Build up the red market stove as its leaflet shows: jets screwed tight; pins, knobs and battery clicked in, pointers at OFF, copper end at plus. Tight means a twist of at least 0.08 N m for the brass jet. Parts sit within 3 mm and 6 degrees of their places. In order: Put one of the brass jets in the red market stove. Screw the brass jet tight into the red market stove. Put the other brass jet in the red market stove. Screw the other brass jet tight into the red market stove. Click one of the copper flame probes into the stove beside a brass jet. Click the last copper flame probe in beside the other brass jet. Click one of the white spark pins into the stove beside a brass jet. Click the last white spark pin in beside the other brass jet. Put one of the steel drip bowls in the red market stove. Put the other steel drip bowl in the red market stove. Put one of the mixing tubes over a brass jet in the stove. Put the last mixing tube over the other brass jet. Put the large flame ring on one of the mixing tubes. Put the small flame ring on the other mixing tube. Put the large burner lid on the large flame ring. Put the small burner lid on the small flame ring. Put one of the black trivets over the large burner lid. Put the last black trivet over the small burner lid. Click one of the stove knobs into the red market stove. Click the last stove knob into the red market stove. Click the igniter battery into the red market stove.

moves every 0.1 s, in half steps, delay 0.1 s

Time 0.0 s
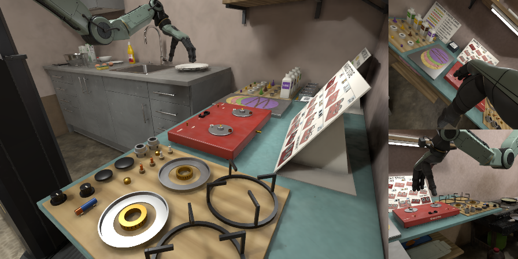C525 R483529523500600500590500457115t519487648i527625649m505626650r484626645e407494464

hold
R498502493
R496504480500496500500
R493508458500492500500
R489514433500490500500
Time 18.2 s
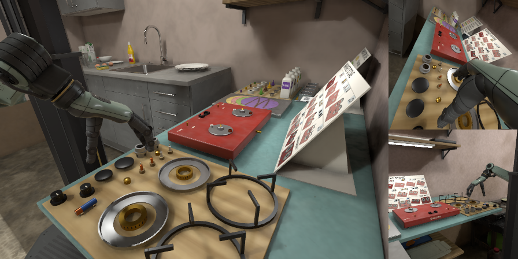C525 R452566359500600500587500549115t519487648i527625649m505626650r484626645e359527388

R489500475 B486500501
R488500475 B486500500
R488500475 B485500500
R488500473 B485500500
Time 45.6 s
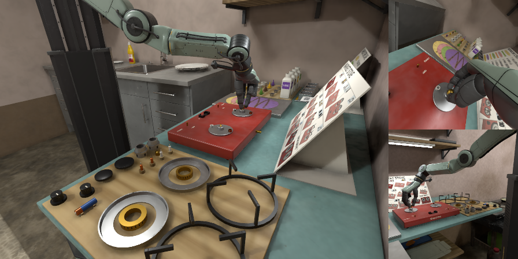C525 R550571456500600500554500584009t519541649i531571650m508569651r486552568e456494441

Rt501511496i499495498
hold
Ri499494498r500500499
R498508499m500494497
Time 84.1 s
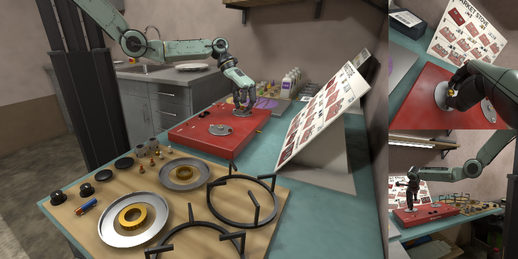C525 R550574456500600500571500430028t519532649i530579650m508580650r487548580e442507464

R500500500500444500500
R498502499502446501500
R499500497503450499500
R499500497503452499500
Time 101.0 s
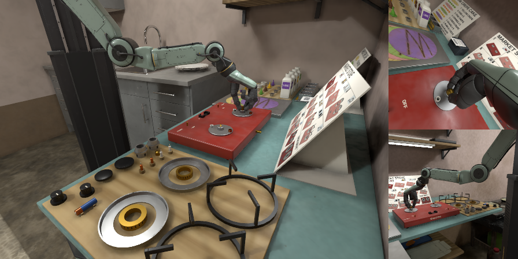C525 R550574455500600500600500498007t515543648i531570650m507567649r487550568e434514452

R500500506498550499500t511523492i497486495m500494498
R500498506500552500500i497484494
R502498505500552500500t512522492m500498500
R504500508499554502500
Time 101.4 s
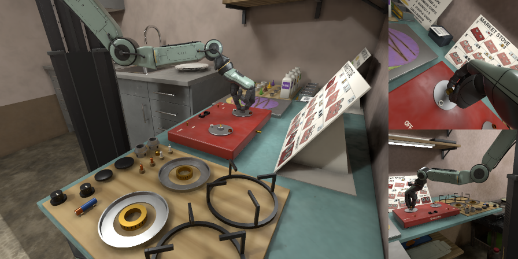C525 R550574455500600501592500460002t514545647i532571650m507562647r486552567e434514457

R504498506499556502500t514521492m500497499
R504498506499558502500
R504498506497558501500t517521492i495484494
R506498506498552499500
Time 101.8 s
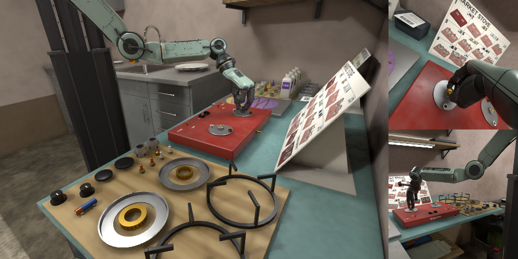C525 R549574456500600501567500426001t512546646i532570650m507561647r486552567e440509462

R506498506500542500500
R507496504500524500500t519520493m500495497
R507496504499510502500
hold
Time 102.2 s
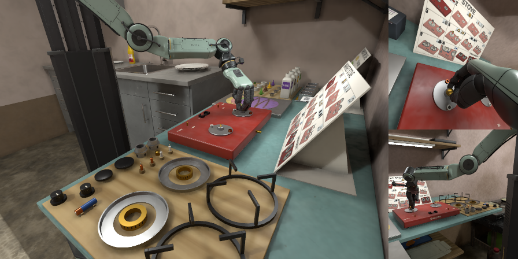C525 R549574456500600500546499411000t511547646i531570650m508559646r486552567e448502466

hold
Rt512515495i498488496m500498499
Rt506505499i499496499m500499500
Rt500499500i500501500m500501500
hold
Rt501500500i500501500m500501500
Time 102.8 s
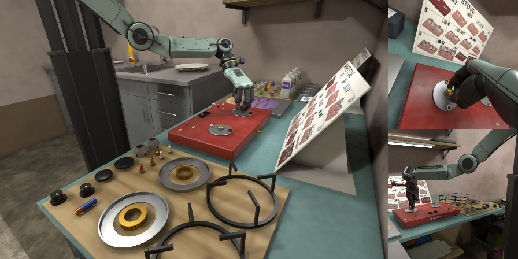C525 R550574456500600499545500411002t510544647i531571650m508560646r486552567e449501466

Rt501500500i500501500m500502500
Rt501498499i500503499m500504500
Rt504493500i499507499m501513501r500499503
Rt507488502i500509500m501520503r500499506
Rt509488502i500505500m501521503r500499506
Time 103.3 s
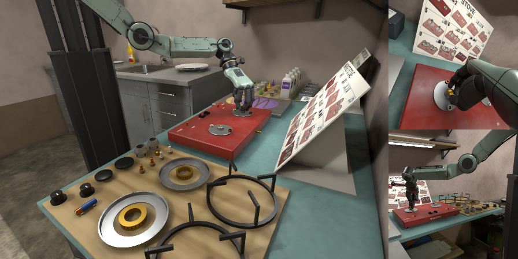C525 R550574456500600499545499411013t512539646i530576649m508568646r486551569e449501467

Rt506493501m500512502r500499507
Rt502500500i500499500m500501501r501499506
Rt500502500m500496501r501498505
hold
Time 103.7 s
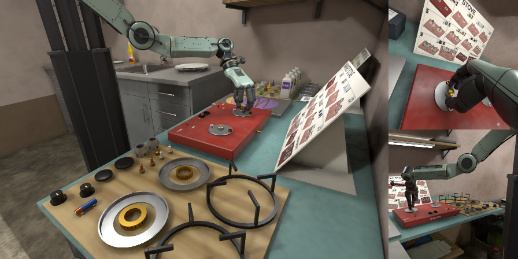C525 R550574456500600500546500411031t520531648i531580650m508583649r486550576e449501467

hold
Rr500500501
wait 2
R499488502
R498476499500498500500
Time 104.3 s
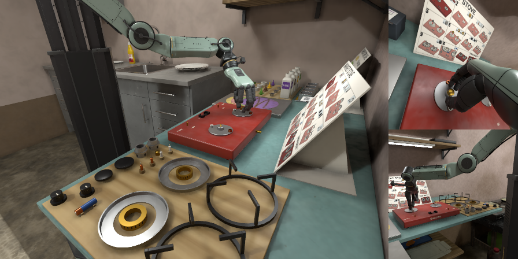C525 R550574456500600500546500411028t519532648i531579650m509579650r487549580e449501467

R492464493500494500500
R482458485500488500500
R468470476500478500500
R455490466500470500500
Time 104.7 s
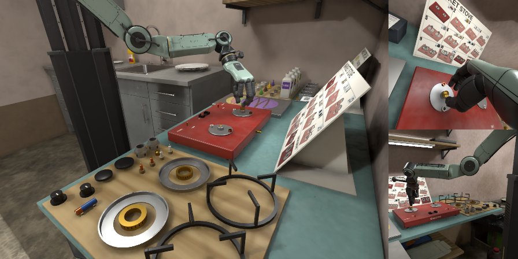C525 R549566455500600500550500413028t519532648i531579650m509579650r487549580e445505465

R448500461502466501500
R446502460500464500500
R447504458500464500500
R448504459500464500500
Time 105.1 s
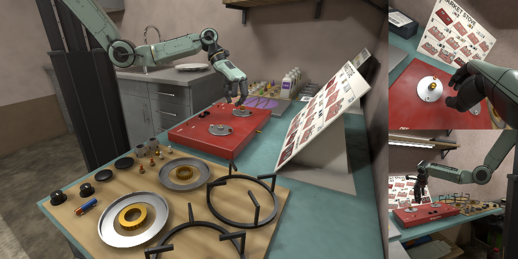C525 R538565447500600500570500428028t519532648i531579650m509579650r487549580e428517459

R448502461500466500500
R448504461500466500500
R448504461500464500500
R448502461500464500500
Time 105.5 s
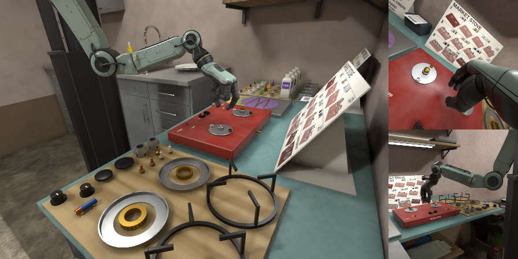C525 R527566439500600500586499450028t519532648i531579650m509579650r487549580e413524453

R448502459501464503500
R448504459501466503500
R448504461500466500500
R448504461500464500500
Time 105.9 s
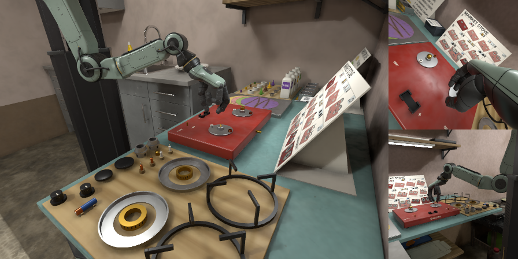C525 R515566430500600500597500475028t519532648i531579650m509579650r487549580e402527449

R448504461500464500500
R448504459500464500500
R448508461499464502500
R450508460499466502500
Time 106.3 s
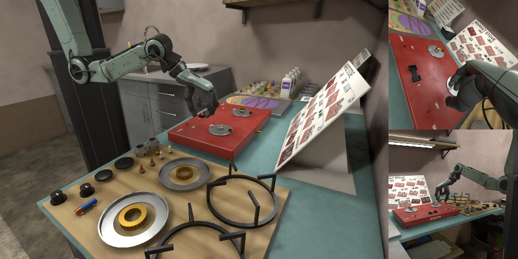C525 R503567422501600500600499502028t519532648i531579650m509579650r487549580e395528448

R448512461501466503500
R448514461501464503500
R448514459499464502500
R448514459499464502500
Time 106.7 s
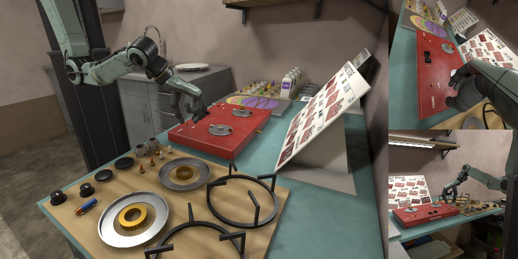C525 R492569413501600500596499529028t519532648i531579650m509579650r487549580e393528445

R448514461499464502500
R448516461499464502500
R448518459501466503500
R450518460501466504500
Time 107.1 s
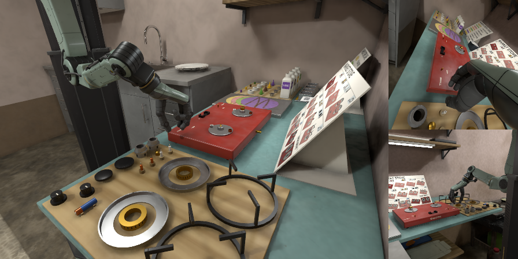C525 R480572404501600500584499554028t519532648i531579650m509579650r487549580e394528441

R450520462499466504500
R453520465499468502500
R465516473499474502500
R477510481499484504500
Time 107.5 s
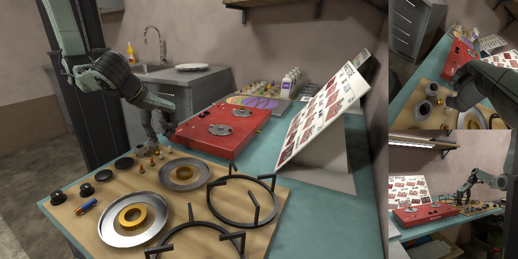C525 R470576396502600500568499574028t519532648i531579650m509579650r487549580e396526435

R489506490499492504500
hold
hold
R499500502
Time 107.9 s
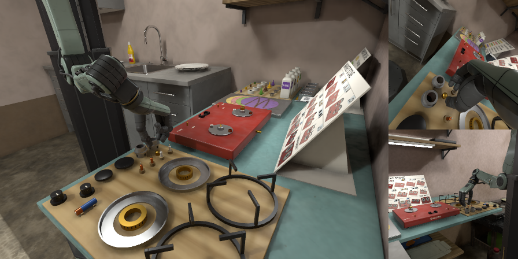C525 R466578394501600500562500579028t519532648i531579650m509579650r487549580e397526433

hold
hold
hold
R500508500
R500516500
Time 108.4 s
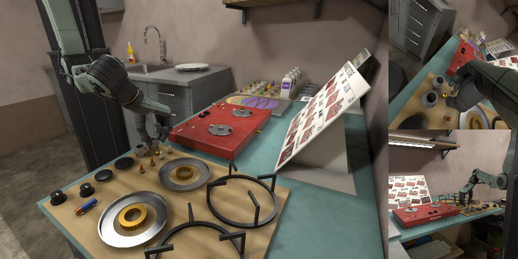C525 R466578394500600500562500579028t519532648i531579650m509579650r487549580e397526433

R500528500
R498536499
R497536501
R500528500500500500500
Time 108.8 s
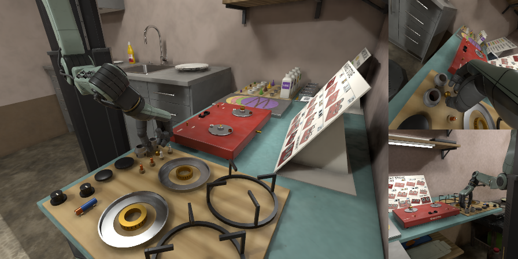C525 R466584394500600500562500579028t519532648i531579650m509579650r487549580e397526433

R500518500
R500510500
hold
hold
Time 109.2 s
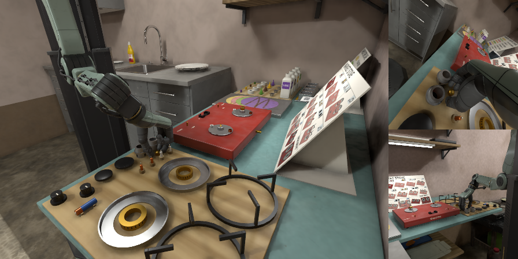C525 R466588394500600500562500579028t519532648i531579650m509579650r487549580e397526433

R500500500i500498500m500498500
Rt500504500i500495500m500495500
hold
Ri500495500m500495500
Rt500503501i500495500m500495500
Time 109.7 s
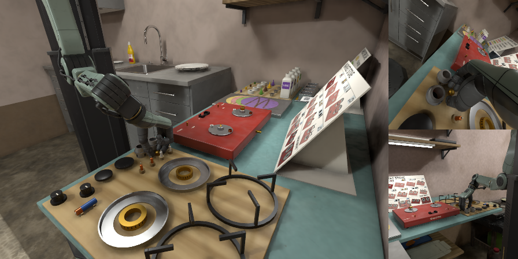C525 R466588394500600500562500579021t519535648i531576650m509575650r487549580e397526433

Rt500503501i500495500m500495500
Rt500504500i500495500m500494500
Rt500506500i500495500m500494500
Rt500502500i500495500m500500499
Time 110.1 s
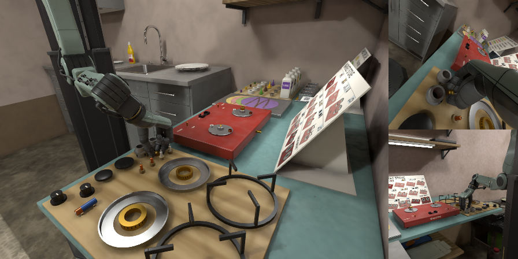C525 R466588394500600500562500579014t520537649i531571650m509571650r487549580e397526433

hold
Rt500506498i499498499m499496498r500500499
Rt501510497i499497498m499493498r500500497
Rt501513496i499496498m499492498r500500496
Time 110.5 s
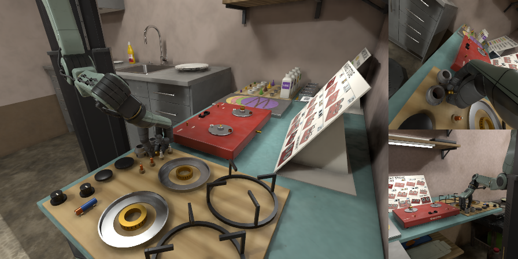C525 R466588394500600500562500579012t519538650i531567651m509570650r487549580e397526433

R500500500t501509498i499497499m500495499
R500494500r500500497
R500484500m500495498r500500497
R500466500t500509498r500500497
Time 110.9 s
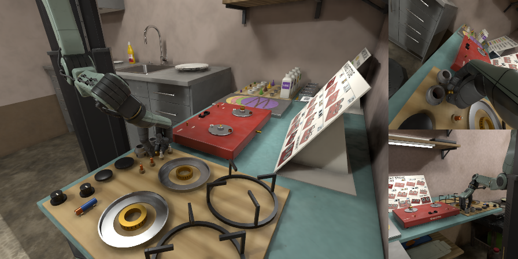C525 R466588394500600500562500579010t520539649i530568650m508569651r487549576e397526433

R500452500r500500497
R500456500r500501497
R500470500t499510497i500495498r500501497
R500484500r500501497
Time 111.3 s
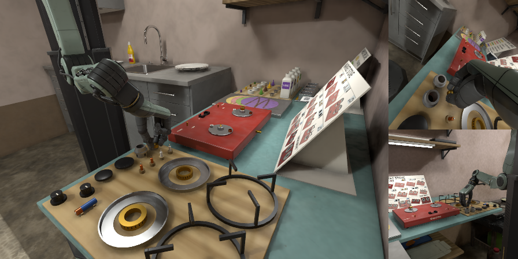C525 R466579394500600500562500579010t520539649i530568650m508568650r487549572e397526433

hold
Rr499501498
hold
hold
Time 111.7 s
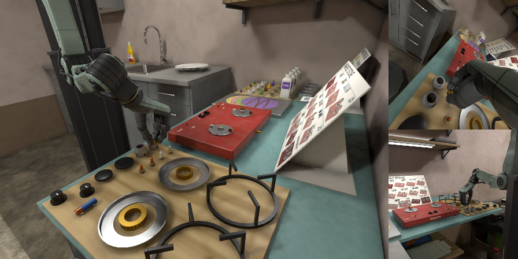C525 R466577394500600500562500579009t519539649i531567650m508568651r486550568e397526433

R509498503
R523494508
R543488517
R562482523
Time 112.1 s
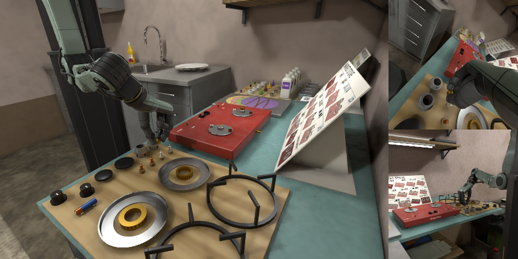C525 R470576395500600500562500579009t519539649i531567650m508568651r486551568e398525432

R579476529
R591472535t500511497m500494497r500501499
R597472537t501512497
R599472538m499493497
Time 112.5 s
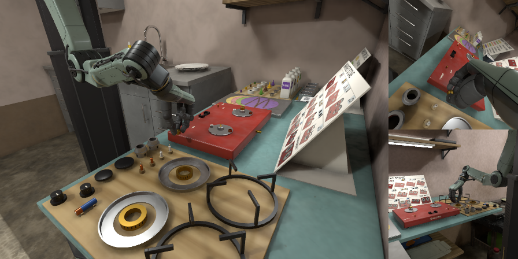C525 R488571402499600500562501579009t519539649i531567650m509568650r486551567e406523430

R599472538
R597474537
R591480535
R585486531
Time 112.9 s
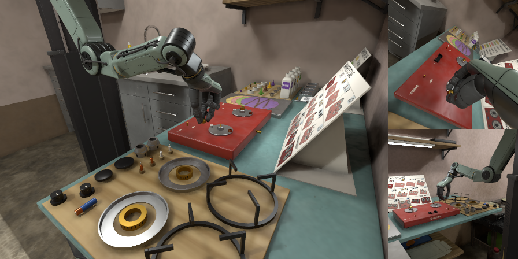C525 R509565410499600500561501579009t520540649i531567650m508568650r486552567e420517428

R566500525
R543516517
R521524507
R506524502
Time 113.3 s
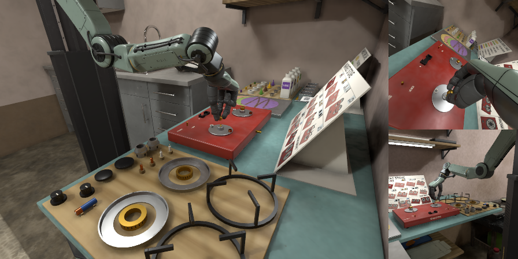C525 R522567415499600500561501579009t520540649i531567650m508568650r486552567e431511427

hold
R498504499
hold
hold
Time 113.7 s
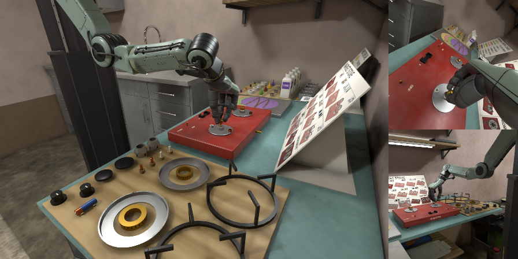C525 R522569415500600500562500579009t520540649i531567650m508568650r486552567e431511427

hold
R501504498
R501508498t499511496i498495498
R501510498
R500510500
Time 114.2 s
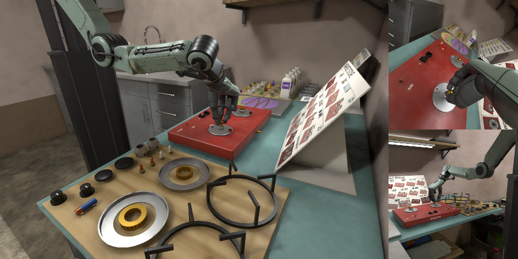C525 R522571415500600500562500579009t520540649i531567650m508568650r486552567e431511427

R500508500
R500508500
hold
Rt500510498i499496499m500494498
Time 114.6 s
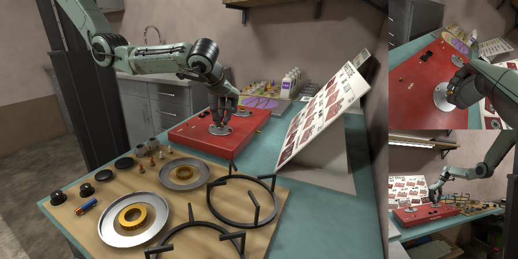C525 R522572415500600500562500579009t519540648i530567650m508568650r486552567e432511427

Rt500511497m500494497
hold
Ri499495498
Rm500494498
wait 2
R500502500500518500500
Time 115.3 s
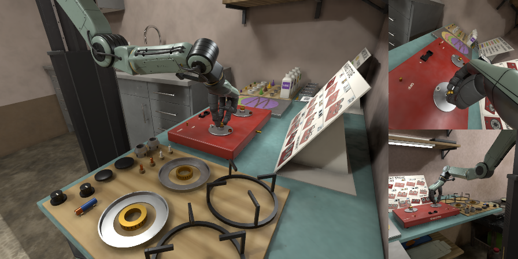C525 R522572415500600500562500579009t519540649i531567650m508568650r486552567e431511427

R500502500500536500500
R500502500500552500500
R500502500500562500500
R502502501500564500500
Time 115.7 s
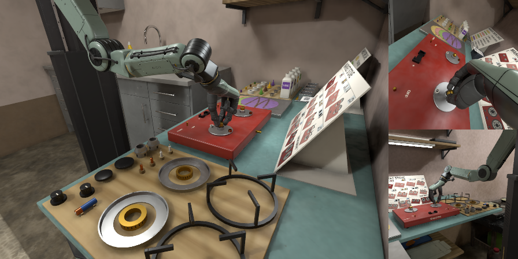C525 R522572415500600500575500566009t519540649i531567650m508568650r486552567e425516431

R502504501500564500500
R502502501499560497500
R500502500498556499500
R500502500498548499500
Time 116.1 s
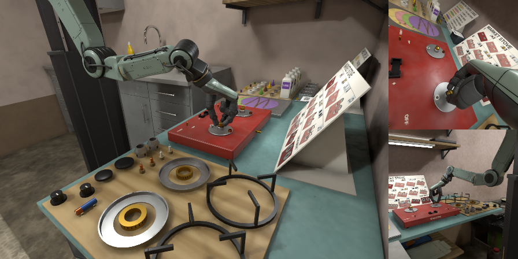C525 R523572415500600500598500519009t519539649i531567649m508568650r486552567e415522438

R502502501500538500500t500509498i499497499m500496498
R502502501500522500500t500503499i500499499m500499499
Rt501500500i500501500m500501500
Rt501500500
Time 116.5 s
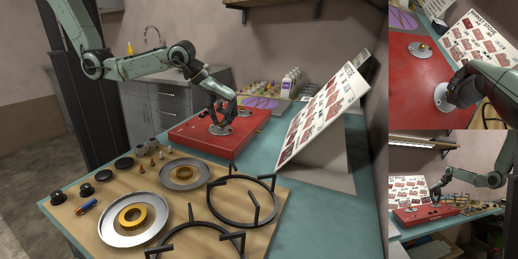C525 R523572415500600500600500491010t519538649i531567649m508568650r486552567e412523442

Rt501500500i500501500m500501500
Rt500499500i500502500m500501500
Rt500498499i500504500m500504500
Rt500494499i500509500m500509499r500499504
Rt500491499i500511500m500512499r501497507
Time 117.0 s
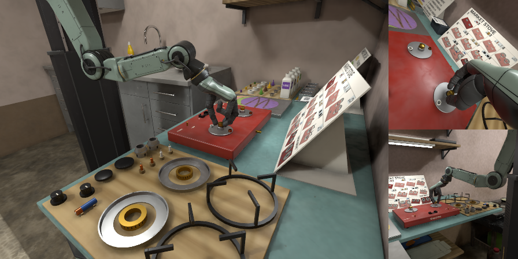C525 R523573415500600500600500491016t519536649i531570649m508571650r486552567e412523442

Rt500494500i500508501m500508500r501497509
Rt501499501r500498508
Rt501502500
R498500499500498500500t501503500i500501500r500500503
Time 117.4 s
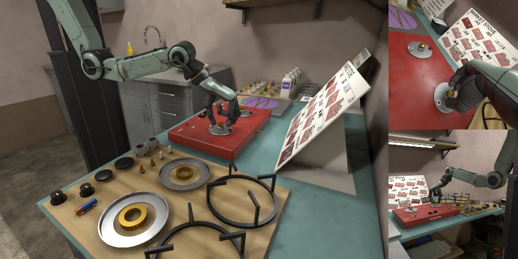C525 R523573415500600500600500491032t519529649i531580650m508581650r487548577e412523442

R498500499500484500500r500500502
R498500499500466500500
R501500498500452500500
R501500498500444500500
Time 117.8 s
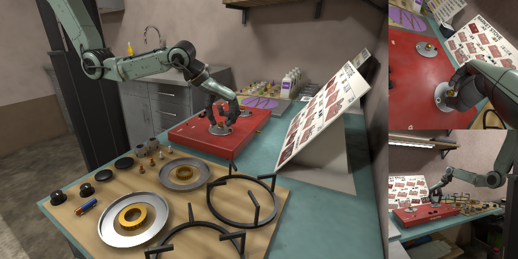C525 R522573415500600499600500509030t520532648i531581650m508581650r486548580e413523441

R501498498502438501500
R499498497502434501500
R499498497502430501500
R501498498502430501500
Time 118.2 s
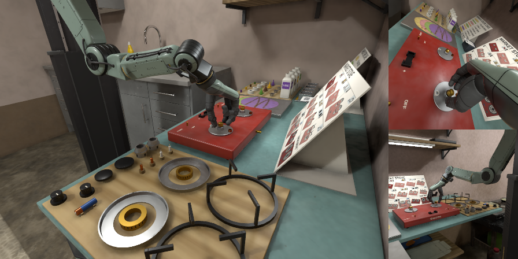C525 R522573415500600499584501554030t520532648i531581650m508581650r486548580e421518434

R501498498502438501500
R500498500502452501500
R500498500500474500500
R500498500500492500500
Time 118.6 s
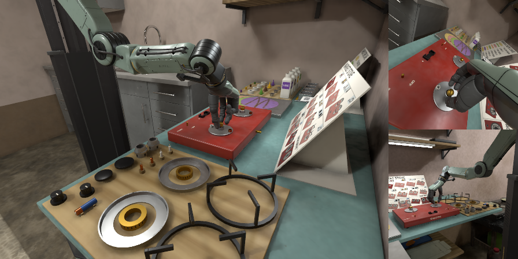C525 R523573415500600500555500584030t520532648i531581650m508581650r486548580e433510426

hold
hold
hold
R505504516
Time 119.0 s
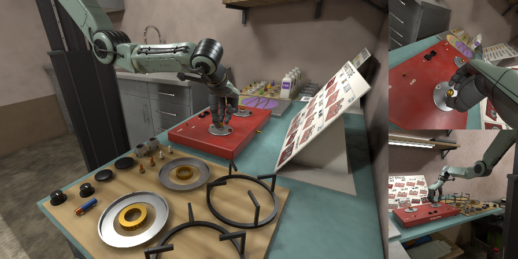C525 R522573415500600500554500584030t520532648i531581650m508581650r486548580e434508425

R511508531
R505506527
R501502517t500504500
R500500513t500508500
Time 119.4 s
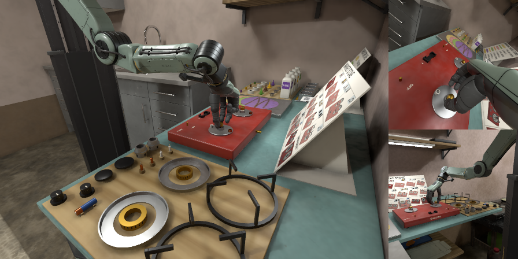C525 R524573418500600500554500584036t519525649i531581650m508581650r486548580e434509427

R500500513t501510499
R500500513t501512499
R504500514t501514498
R506500515t500516497
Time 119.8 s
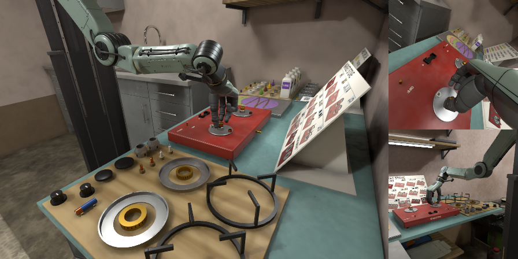C525 R523574420500600500554500584038t520524650i531581650m508581650r486548580e433510428

R507500511t499517497
R510498508t497515497
R513498506t494511497
R509500505t494503499
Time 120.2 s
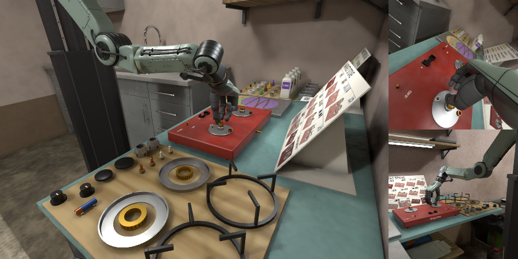C525 R524574423500600500554500584022t522540647i531581650m508581650r486548580e434510429

R505500504t497497500
R506498502t500491502
R508498503t501491502
R508500501t501490502
